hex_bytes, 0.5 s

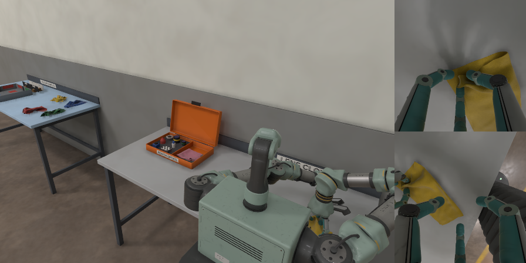R 496 826 816, -1 100 0, -80 0 -60, 70, tips 0 -43 147, 37 21 147, -37 21 147. L 598 947 992, 7 99 7, 36 4 -93, 28, tips 0 22 146, 19 -11 146, -19 -11 147. Base. Camera 966, 0 43 90, 100 -1 0

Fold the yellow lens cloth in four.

8008008008008008008298008008008008008008008008008487D8807800800800AE780085980384B7D08027B07D4800800800800
